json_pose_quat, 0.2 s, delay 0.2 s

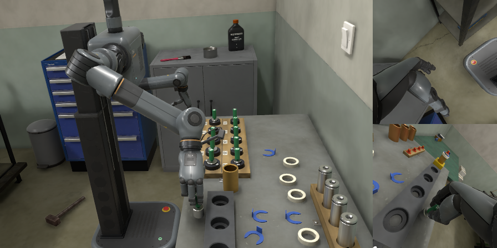R 412 -675 930, -1 0 -100, -2 -100 0, 9, tips 17 32 123, 25 58 124, 6 57 125, -13 40 64. L 239 315 776, -62 9 -78, -78 -5 62, 96, tips 17 13 122, 29 -106 123, 6 -107 125, -18 -107 121. Base. Camera 492 -1485 1543, -10 90 -42, 99 8 -8
{"right": {"position": [0.412, -0.675, 0.930], "rotation": [0.002, 1.000, -0.011, -0.004], "gripper": 0.009, "thumb": [0.017, 0.032, 0.123], "index": [0.025, 0.058, 0.124], "middle": [0.006, 0.057, 0.125], "ring": [-0.013, 0.040, 0.064]}, "left": {"position": [0.239, 0.315, 0.776], "rotation": [0.198, 0.674, -0.659, -0.269], "gripper": 0.096, "thumb": [0.017, 0.013, 0.122], "index": [0.029, -0.106, 0.123], "middle": [0.006, -0.107, 0.125], "ring": [-0.018, -0.107, 0.121]}, "base": [0.000, 0.000, 0.000]}

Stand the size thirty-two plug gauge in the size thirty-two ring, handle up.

{"right": {"position": [0.452, -0.665, 0.993], "rotation": [0.003, 0.998, 0.057, -0.003], "gripper": 0.000, "thumb": [0.019, 0.056, 0.113], "index": [0.023, 0.047, 0.120], "middle": [0.006, 0.043, 0.117], "ring": [-0.013, 0.040, 0.060]}, "left": {"position": [0.238, 0.316, 0.776], "rotation": [0.199, 0.674, -0.659, -0.268]}}
